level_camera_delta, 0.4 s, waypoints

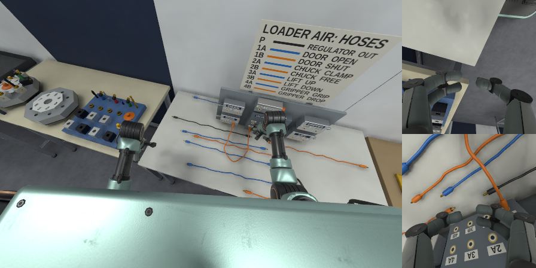R 359 700 391, 17 97 17, -69 0 72, 22, tips 0 -20 130, 12 19 131, -12 19 130. L -321 661 269, -26 97 1, -3 0 -100, 22, tips 0 20 129, 12 -19 130, -12 -19 131. Base. Camera 787, 0 86 50, 100 0 0

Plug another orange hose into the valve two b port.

R557499447500565499501t500500500i500500500m500500501 L500500500t500501500i500499500m500500500 B500500500
